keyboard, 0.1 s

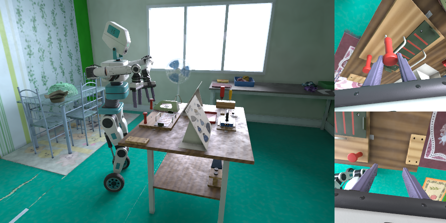R -217 442 1471, 0 100 0, -30 0 -95, 70. L -139 502 1789, 21 91 -37, 87 -1 49, 38. Base. Camera 679, 0 32 95, 100 0 0

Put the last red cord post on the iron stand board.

L> f15 s5 x38
